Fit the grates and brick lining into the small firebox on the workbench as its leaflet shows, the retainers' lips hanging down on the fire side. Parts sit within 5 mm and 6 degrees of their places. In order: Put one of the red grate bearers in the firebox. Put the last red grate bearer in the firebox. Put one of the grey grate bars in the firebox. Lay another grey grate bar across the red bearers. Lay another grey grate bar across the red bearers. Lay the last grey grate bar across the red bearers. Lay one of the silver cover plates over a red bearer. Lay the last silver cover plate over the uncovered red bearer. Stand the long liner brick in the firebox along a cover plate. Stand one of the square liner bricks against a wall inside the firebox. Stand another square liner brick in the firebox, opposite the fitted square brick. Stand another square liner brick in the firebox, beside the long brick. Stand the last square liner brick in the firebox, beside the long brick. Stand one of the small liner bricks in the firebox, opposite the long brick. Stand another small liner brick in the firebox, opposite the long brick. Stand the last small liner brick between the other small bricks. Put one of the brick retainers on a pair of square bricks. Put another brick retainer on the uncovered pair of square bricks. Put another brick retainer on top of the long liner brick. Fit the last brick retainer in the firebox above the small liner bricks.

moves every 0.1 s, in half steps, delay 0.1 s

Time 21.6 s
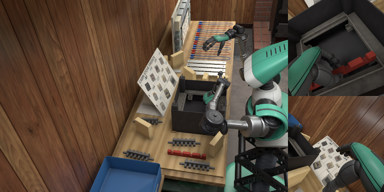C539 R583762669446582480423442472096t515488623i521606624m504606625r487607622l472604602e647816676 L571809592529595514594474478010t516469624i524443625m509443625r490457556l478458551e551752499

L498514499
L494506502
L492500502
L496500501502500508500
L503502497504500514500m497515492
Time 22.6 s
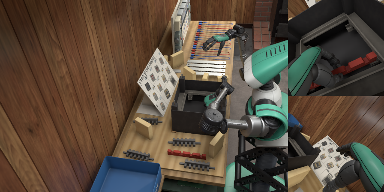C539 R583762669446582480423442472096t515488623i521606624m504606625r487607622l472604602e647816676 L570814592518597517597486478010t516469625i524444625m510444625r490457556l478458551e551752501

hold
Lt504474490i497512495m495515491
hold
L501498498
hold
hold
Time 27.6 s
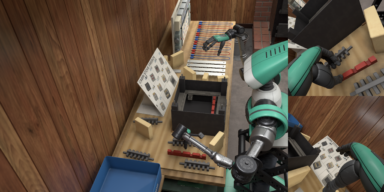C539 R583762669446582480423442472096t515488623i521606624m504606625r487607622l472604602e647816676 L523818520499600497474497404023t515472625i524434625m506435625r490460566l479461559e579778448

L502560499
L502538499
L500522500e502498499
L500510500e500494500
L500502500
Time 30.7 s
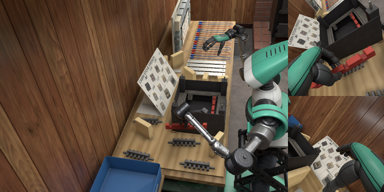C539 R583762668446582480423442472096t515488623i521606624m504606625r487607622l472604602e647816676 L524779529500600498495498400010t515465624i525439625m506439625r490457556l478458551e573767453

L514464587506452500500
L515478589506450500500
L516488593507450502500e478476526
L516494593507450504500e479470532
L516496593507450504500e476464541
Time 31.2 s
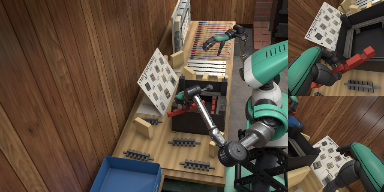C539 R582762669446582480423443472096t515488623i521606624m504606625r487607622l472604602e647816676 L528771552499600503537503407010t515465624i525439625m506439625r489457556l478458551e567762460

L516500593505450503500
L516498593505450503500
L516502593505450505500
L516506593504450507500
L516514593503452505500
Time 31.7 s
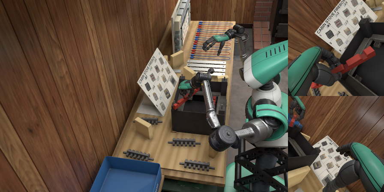C539 R582762669446582480423443472096t515488623i521606624m504606625r487607622l472604602e647816676 L531772577495600506574508433010t515465624i525439625m506439625r489457556l478458551e558752477

L515524589503452505500e482462608
L511544582503454505500e489472608
L510562570502460506500e491490601
L507578544501474504500e491510568
L505582517501486502500e490522532
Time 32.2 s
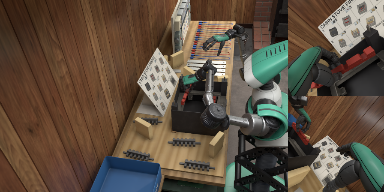C539 R583762669446582480423442472096t515488623i521606624m504606625r487607622l472604602e647816676 L534782599488599504594513469010t515465624i525440625m506439625r489457556l478458551e554745504

L502568501e490524511
L501548498e492520502
L501524498e496512499
Le500500500
hold
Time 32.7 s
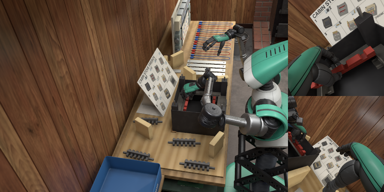C539 R582762669446582480423443472096t515488623i521606624m504606625r487607622l472604602e647816676 L535798602487599503596513475010t515465624i525440625m506439625r489457556l478458551e552750509

hold
hold
hold
L502506499502498506500
L502516499501498510500
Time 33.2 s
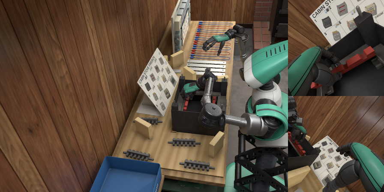C539 R582762669446582480423442472096t515488623i521606624m504606625r487607622l472604602e647816676 L535798602487599503596513475010t515465624i525440625m506439625r489457556l478458551e552750509

L504518499501498510500
L502514499502498508500
L502520499
L502528499
L502530499
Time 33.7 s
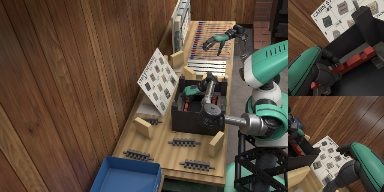C539 R583762669446582480423442472096t515488623i521606624m504606625r487607622l472604602e647816676 L535804602480598504595520477010t515465624i525440625m506439625r489457556l478458551e551752510

L502526499
L502520499e499504504
L504514499e501498504
L508504498e500500500
L511498495t504476490i497513495m499511495
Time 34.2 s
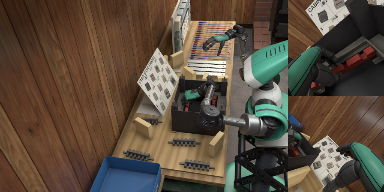C539 R582762669446582480423443472096t515488623i521606624m504606625r487607622l472604602e647816676 L535812602480598504595520477010t515465624i525440625m506439625r489457556l478458551e550754511

L505500497498500492500
L498502501496500486500
L494502502496500485500
L496500501496500486500
L498498501498500492500
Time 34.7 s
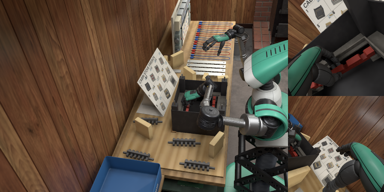C539 R582762669446582480423442472096t515488623i521606624m504606625r487607622l472604602e647816676 L535813602489599502597511476010t515465624i524439625m506439625r489457556l478458551e550756511

L500498500499500496500
hold
hold
L502500499t503481493i498510496m500509496
L502494499t501494498i499503499m500503499
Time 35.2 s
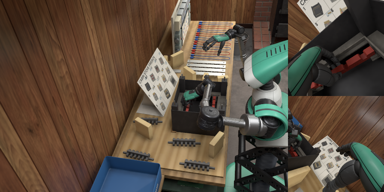C539 R583762669446582480423442472096t515488623i521606624m504606625r487607622l472604602e647816676 L535813602491600501597509476010t515465624i524439625m506439625r489457556l478458551e550756511

L502480499t500501500i500499500m500499500
L498460501t500501500i500499500m500499500
Re501500502 L499436498t500502500i500498500m500498500e509470496
L501422498t500506500i500496500m500495500r500502504l500501503e511464495
L499406498500504500500m500497500e513460488
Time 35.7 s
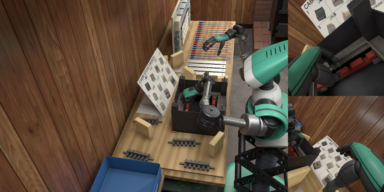C539 R583762669446582480423442472096t515488623i521606624m504606625r487607622l472604602e647816676 L535803601492600501597509476015t515467624i524437625m506437626r489457556l478458551e551751510

L499404496500506500500r500502507l501502506
L501438496r500500504l501501503
L499476498500502500500r500500504
Ll500500502
Lr500500502
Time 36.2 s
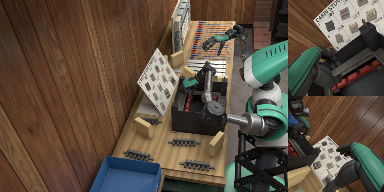C539 R583762669446582480423442472096t515488623i521606624m504606625r487607622l472604602e647816676 L535788601492600502596508473021t515471624i524435625m506435625r490459563l478460556e553746508

Lr500500502
Ll501500502
Lt500502501i500498501
Lt500510502i500488502m500494501r500500503
Lt500524502i499474502m500480502r500500525l501503514
Lt500534499i498469499m499472502r497475551l499492537
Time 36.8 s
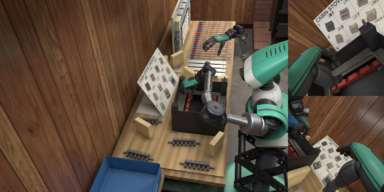C539 R583762669446582480423442472096t515488623i521606624m504606625r487607622l472604602e647816676 L535788601492600502596509473027t515474625i524431627m506434626r490459566l479461559e553746508

Lt501531497i498473497m498471500r494443551l495460547
Li498484497m498478498r497437529l491438530
Lt500508498m499487498r501458505l494448507
Lr502483498l499474495
Lm500498499l500489495
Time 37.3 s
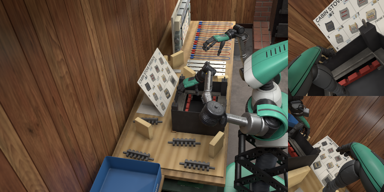C539 R583762669446582480423442472096t515488623i521606624m504606625r487607622l472604602e647816676 L535788601492600502596508473096t515512623i521395625m504395626r487397622l472403606e553746508

L500478492500506500500t500495501i500505500m500505499r500505499l501509504
L497440480500518500500t500490502i500511501m500511500r500511500l500510504
L492418463501530498500t500488501i500510500m500512500r500511500l500510504
L488422445501538498500t500488500i500506499m500512500r500512500l500508501
L485442436501544498500t500490500i500507499m500512500r500511500l500509500e510514413
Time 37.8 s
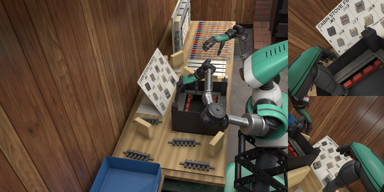C539 R583762669446582480423442472096t515488623i521606624m504606625r487607622l472604602e647816676 L534776596493600503591508459079t515501625i521408626m504406625r487405622l473413610e554745497

L484460430503548497500t500490500i500511500m500512500r500511500e513526408
L483476426503550497500t500489500i500511500m500512500r500512500e515540407
L483488426501550498500t500490500i500511500m500512500r500512500l499506499e516544419
L483496426501550496500t500490500i500511500m500512500r500512500l499509500e518542433
L483496426501552496500t500490500i500512500m500512500r500512500l500510500
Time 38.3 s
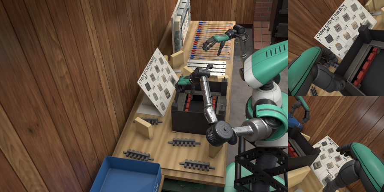C539 R583762669446582480423442472096t515488623i521606624m504606625r487607622l472604602e647816676 L530768579497600507568507427050t515486625i521420626m504423625r487422622l473422610e557753478

L481500426501552496500t500490500m500505500r500506500l500504500
L481502426499552496500t500491500i500506500m500504500r500504500l500503500
L483508426499550496500t500495500i500504500
L483516428499550496500t500498499i500503499
L482532432497550497500t500499500i500501500
